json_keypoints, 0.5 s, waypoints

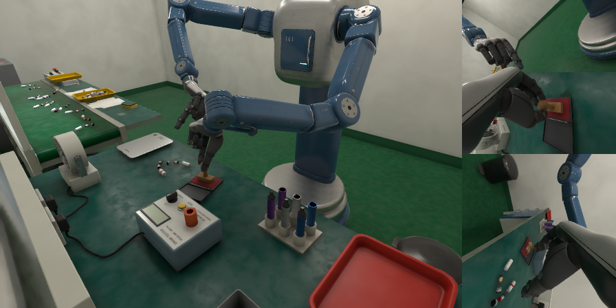R 744 -92 145, 68 21 -70, -28 96 2, 90, tips 21 -10 177, 22 142 178, 9 61 105, -14 57 94, -31 56 85. L 832 82 87, 26 -21 -94, 62 79 -1, 21, tips 21 -45 176, 34 -90 178, 9 -85 176, -15 -61 79, -31 -59 72. Camera 1307 745 564, -59 -65 -48, -72 69 -5
{"right": {"points": [661.9, -117.4, 229.0, 758.9, -144.7, 143.8, 728.3, -39.1, 146.0], "thumb": [21.0, -9.7, 176.6], "index": [21.5, 141.8, 177.9], "middle": [8.7, 61.4, 105.3], "ring": [-14.0, 56.8, 93.9], "little": [-30.6, 55.7, 84.6]}, "left": {"points": [800.2, 107.5, 199.6, 844.5, 98.0, 86.6, 819.2, 65.7, 86.8], "thumb": [21.5, -45.1, 176.4], "index": [34.0, -89.9, 177.8], "middle": [8.9, -85.2, 176.4], "ring": [-14.7, -60.8, 79.5], "little": [-31.4, -59.4, 72.3]}}

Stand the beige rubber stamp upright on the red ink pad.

{"right": {"points": [661.9, -117.3, 229.0, 758.9, -144.4, 143.8, 728.3, -39.2, 145.9], "thumb": [21.1, -9.6, 176.6], "index": [21.6, 141.9, 177.8], "middle": [8.7, 61.4, 105.4], "ring": [-14.0, 56.8, 94.0], "little": [-30.3, 55.8, 84.6]}, "left": {"points": [800.6, 107.7, 195.3, 845.5, 98.8, 82.4, 819.1, 65.1, 82.7], "thumb": [21.7, -44.5, 176.4], "index": [34.0, -90.8, 177.8], "middle": [8.9, -86.1, 176.4], "ring": [-15.1, -61.3, 79.1], "little": [-30.8, -59.3, 72.3]}}
